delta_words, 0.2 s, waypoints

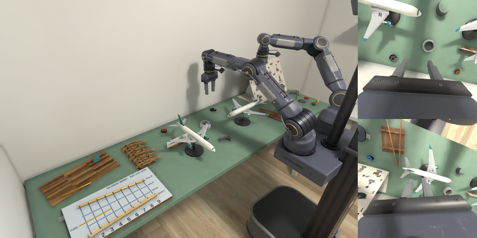R 502 539 1344, 4 100 -9, -51 -6 -86, 23. L 189 620 1313, 8 99 -8, -70 0 -71, 55. Base. Camera 848, -1 53 85, 100 1 0

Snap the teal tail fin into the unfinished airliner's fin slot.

R right 1 away 1 tipaway 0 L right 0 tipaway 0 open 1 B500513500
